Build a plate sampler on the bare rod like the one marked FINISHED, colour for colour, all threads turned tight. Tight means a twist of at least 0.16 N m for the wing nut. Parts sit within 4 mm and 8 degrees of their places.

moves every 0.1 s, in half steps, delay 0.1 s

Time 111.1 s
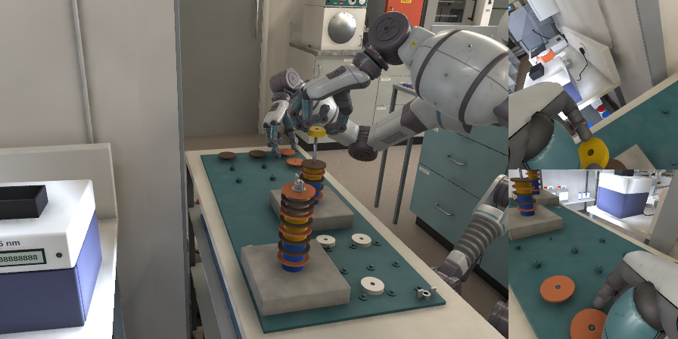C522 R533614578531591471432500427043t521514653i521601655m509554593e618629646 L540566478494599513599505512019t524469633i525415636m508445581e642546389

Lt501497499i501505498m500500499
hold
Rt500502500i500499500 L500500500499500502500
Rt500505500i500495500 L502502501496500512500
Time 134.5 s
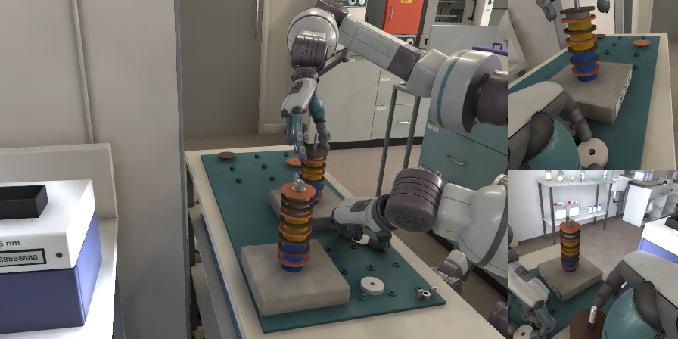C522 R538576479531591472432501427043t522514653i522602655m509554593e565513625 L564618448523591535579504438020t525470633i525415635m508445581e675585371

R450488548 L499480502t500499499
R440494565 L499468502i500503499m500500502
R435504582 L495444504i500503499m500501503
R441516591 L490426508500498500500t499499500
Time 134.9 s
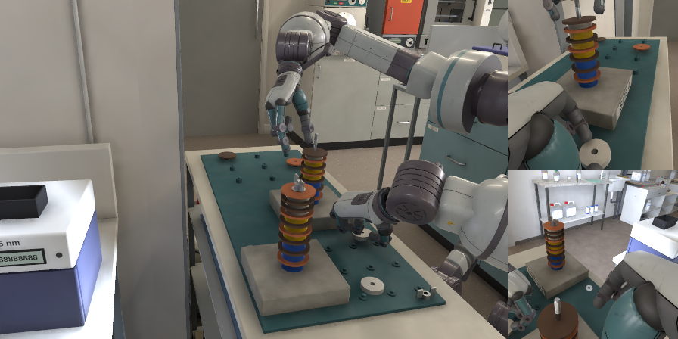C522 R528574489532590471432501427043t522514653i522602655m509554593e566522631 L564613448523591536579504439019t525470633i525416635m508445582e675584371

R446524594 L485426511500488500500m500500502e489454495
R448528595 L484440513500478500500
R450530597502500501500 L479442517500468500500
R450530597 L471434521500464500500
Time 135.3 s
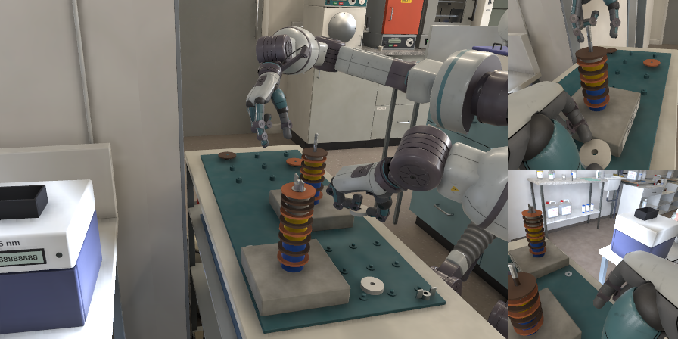C522 R517579509532590471432500427043t522514653i522602655m509554593e570543643 L561599451520591538585504447019t524470633i525416635m508445584e673576370

R448528595 L466424525500462500500
R448528595 L465424529500460500500t500498499e486434500
R450528597e523582509 L466424528500460500500e484428501
R450528597502500501500e523566509 L466422528500460500500t500497499i500504499m500500499
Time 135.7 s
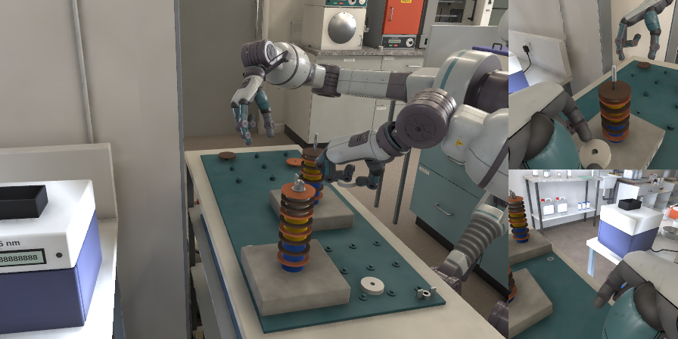C522 R507585528531590471432500427043t522514653i522602655m509554593e575568647 L554585456509591541596503472019t524469633i525416635m508445585e671565369

R448528598 L464420526500460503500i501505499m500500498
R447528597 L464424526499460502500m500500497
R447526597 L469434527499462502500i501505498
R448528595 L475446529500466500500
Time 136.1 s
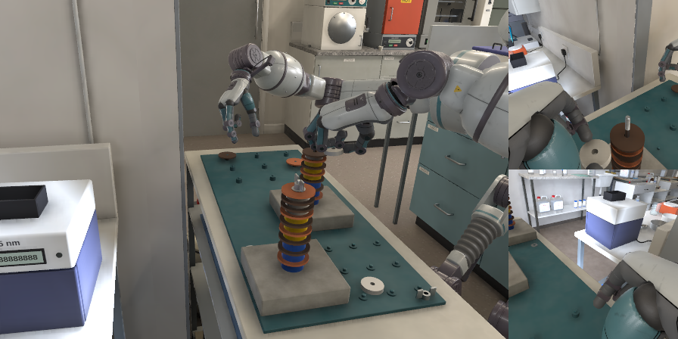C522 R496592550531590471432500427043t522514653i522602655m509554593e580583649 L545567463496591542600503503018t524469634i526416636m508445582e665547373

R449534594502500501500 L480466539500478500500e470456523
R454540587 L481482548e466468525
R466550562 L485498536t500498499i500504498
R480554532 L488508514t500499499i500503498m500500501
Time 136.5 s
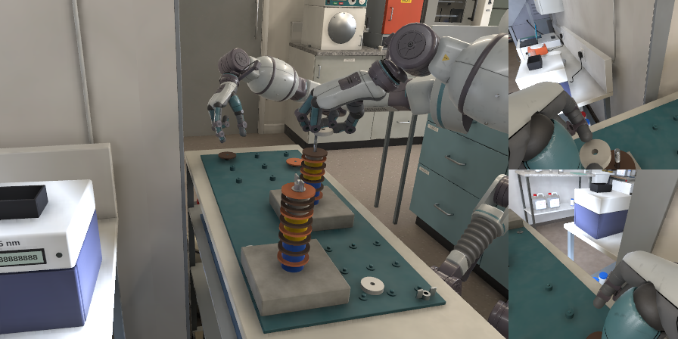C522 R488599566531590470432500427043t522514653i522602655m509554593e582587649 L542563470492591541599503512018t524469634i526416636m508445581e660541376

R493536510 L492512497m500500502
L495510497m500500503
L498504499
hold
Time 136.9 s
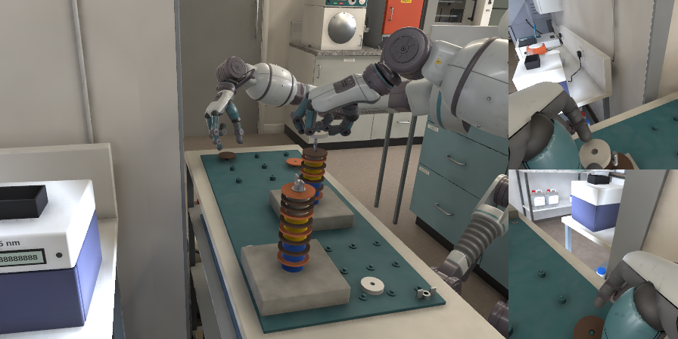C522 R486605569531591471432500427043t522514653i522602655m509554593e583590648 L540565470492591542599503512019t524469633i525416635m508445584e658542377

hold
hold
R493518493 L502500511498500506500
R488534486 L504496522496500512500
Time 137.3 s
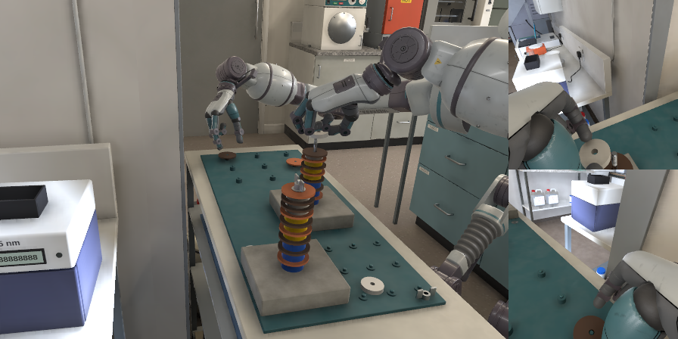C522 R486605569531591471432500427043t522514653i522602655m509554593e583590649 L540565471492591541599503512019t524469633i525416635m508445584e658542377

R488542489 L505496531495500514500
R492536494 L507496529496500512500
R497526498 L505498521
R500518497 L502498511
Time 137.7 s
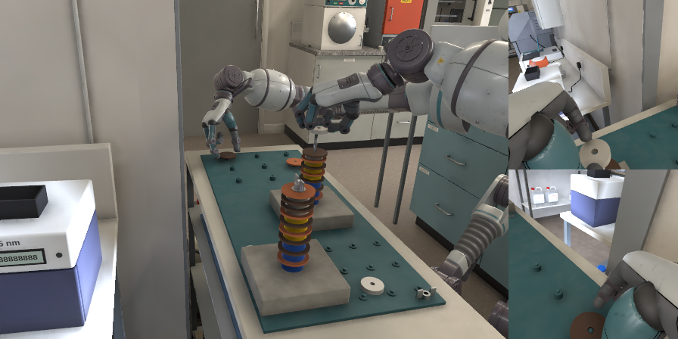C522 R484613567531591471432500427043t522514653i522602655m509554593e582590648 L541564476484591539598512512019t524469633i525416635m508445584e657542377

R500508500 L498502503
L494506501
L494510501
L494510501
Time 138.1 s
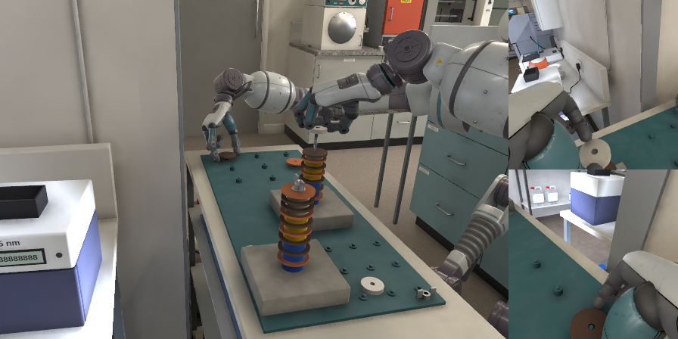C522 R484614567531591471432500427043t522514653i522602655m509554593e583591648 L541564477484591539598513512019t524469633i525416635m508445584e657542378

L497510500e500500500
L498510499e500500500
Re500494503 Le501500498
hold
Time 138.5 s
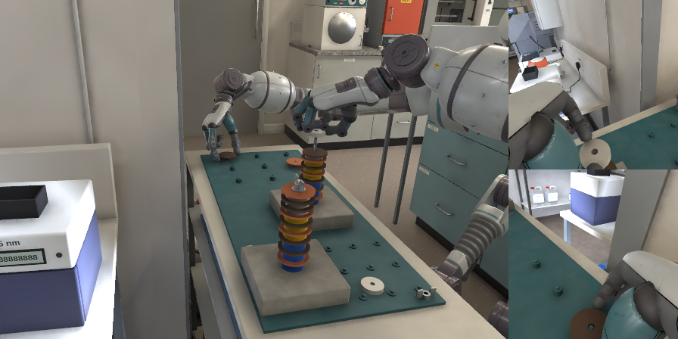C522 R484614567531591471432500427043t522514653i522602655m509554593e583591648 L540566477484591539598513512019t524469633i525416635m508445584e656543378

hold
hold
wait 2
Rt500504500i500497500 L499504502
Rt500505500i500495500 L499510502
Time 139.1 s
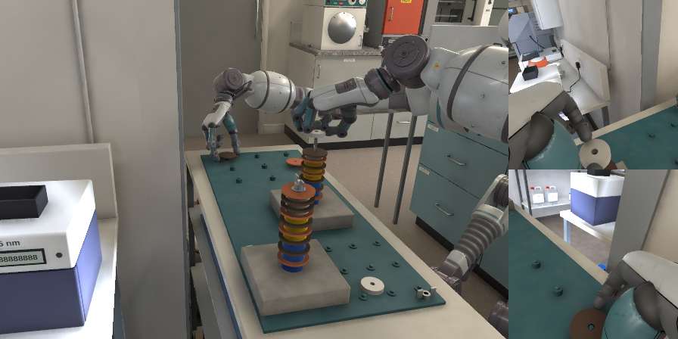C522 R484614567531591471432500427043t522514653i522601655m509554593e583590648 L540566477484591539598513512019t524469633i525416635m508445584e656543378

Rt500505500 L500532500
Rt500504500i500495500 L500550500
Rt500504500i500495500 L500550500
Ri500494500 L500532500i500502500e501514498
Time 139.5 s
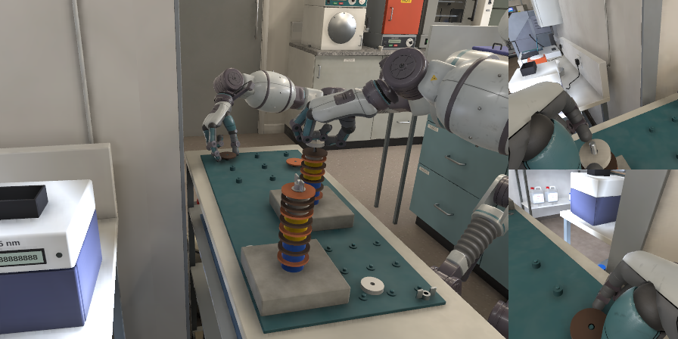C522 R484614567531591471432500427034t522520653i522595655m509554593e583590648 L540573477484591539598513512019t524469633i525416635m508445584e656547378

Rt500499500i501494500 L500516500t500499500i500501500e500504500
R500500500t500502500i500497500m500500499 Lt500501500i500499500e500498500
Rt500507499i500495499m500500496
Lt500502500i500498500
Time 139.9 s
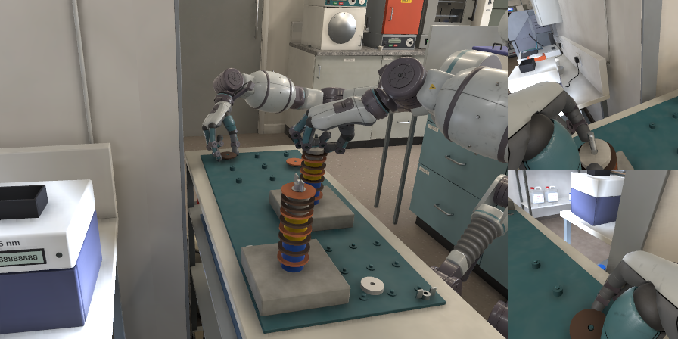C522 R484614567531591471432500427033t521520653i522592655m509554592e583590648 L540576477484591539598513512019t524470633i525416635m508445584e657549377

Rt501508499i501493499m500500496
Rm500500496 Lt500503500i499497500
Rm500500496 Lt500505500i499494500m500500503
Rm500500496 Lm500501505
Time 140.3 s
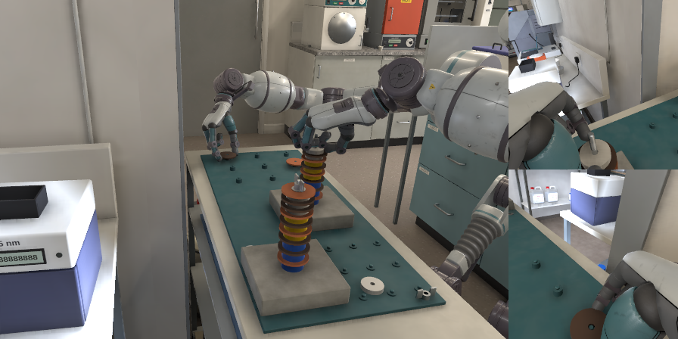C522 R484614567531591471432500427031t522521653i522592655m509555586e583590648 L540576477484591539598513512025t524474633i525411635m508445585e656548377

Lm500501506
Rm500500497 Lm500500505
hold
hold
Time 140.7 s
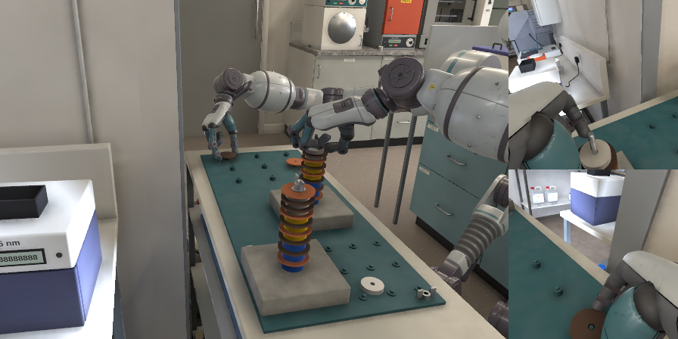C522 R484614567531591471432500427031t522521653i522592655m509555582e583590648 L540576477484591539598513512029t524476633i524408635m508446592e656548377

hold
L500500497
L501494481
R500498500 L504490459
R500486500 L509490428
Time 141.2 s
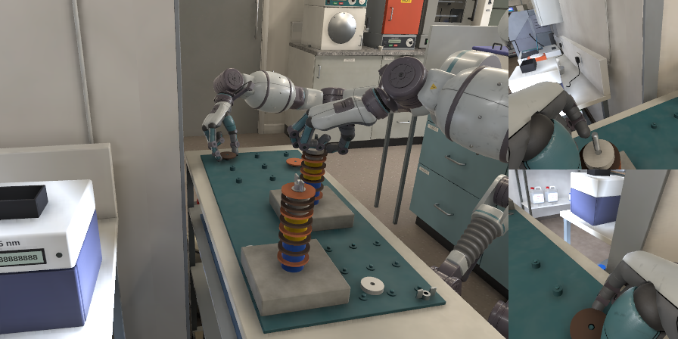C522 R484614567531591471432500427031t522521653i522592655m509555582e583590648 L540576475483591539598513512029t524476633i524408635m508445592e657548377

R501470498 L513496412500498500500i500499500e557502467
R506446492 L513504422498488499500
R512426479 L512508448498476496500
R527424455 L513516468497466493500
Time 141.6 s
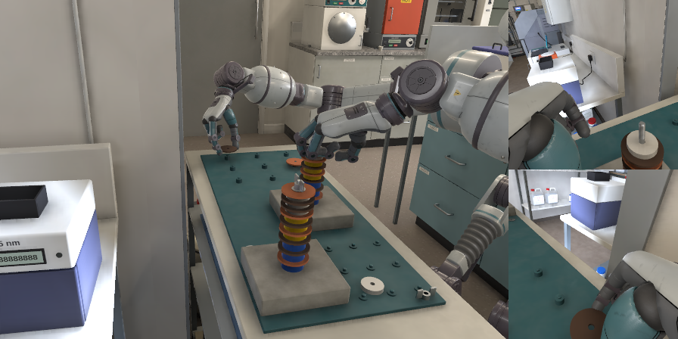C522 R485607566531591471432500427031t522521653i522592655m509555582e582588648 L542575459482591538598512517029t524476633i524407635m508445592e667549371

R541434431 L513518470497462493500
R550446415 L517522465496462492500e502484501
R553448410 L518524461497462490500e502482501
R554450409 L518524461497460490500e499486502
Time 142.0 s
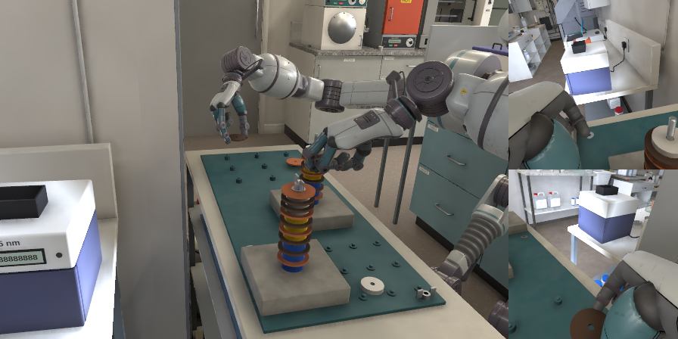C522 R493593551531591472432500427031t522521653i522592655m509555582e580583648 L545579452478592531591508542029t524476633i524407635m508445592e669547370

R553452410 L518524461496460492500e499486502
R553452410 L518524461496460492500
R553450410 L517524458496460492500
R554450409 L518526461496462492500
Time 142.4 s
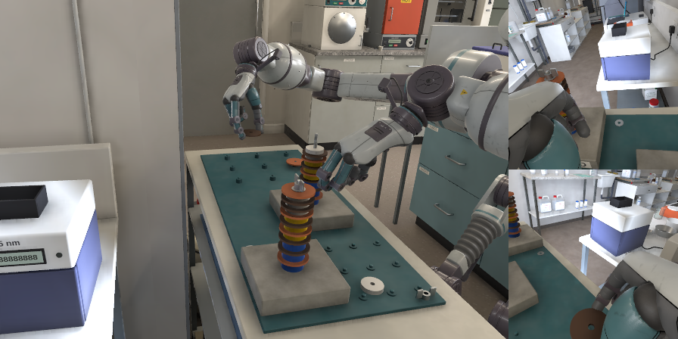C522 R503583533531591472432501427031t522521653i522592655m509555582e576573648 L548584443475594523576504565029t524476633i524407635m508445592e669545371

R554450409 L518524461496462492500
R553452410 L518524461497460490500e484492509
R553450410 L518526461497460490500e483488510
R553450410e485384470 L516526463495462489500
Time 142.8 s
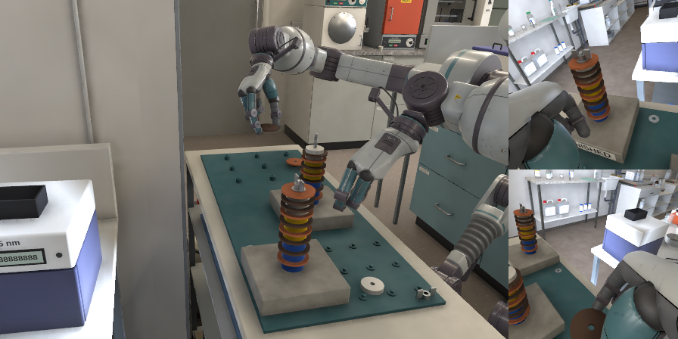C522 R514573514531591472432501427031t522521653i522592655m509555582e572553645 L552589435475596515555502583029t524476633i524407635m508445592e667544371

R554450409e486388464 L515524461495462489500
R554452409e486392454 L516524460497460490500
R553456410 L516524460496460492500
R551470423 L516526460496460492500e478492514
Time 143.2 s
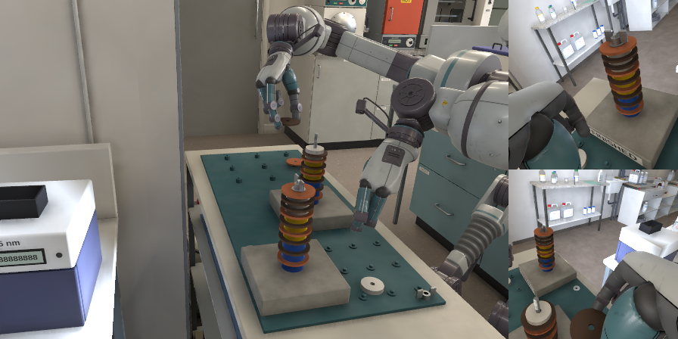C522 R525563496531591472432501427031t522521653i522592655m509555582e569528638 L555594426478597506531501595029t524476633i524407635m508445592e664544373

R544490441 L515526461497462490500e477468518
R524502466 L511518471497462490500e476438524
R505508486e497492493 L508514479497462490500e470432533
R495512497e497504500 L508520479496466492500e472444529
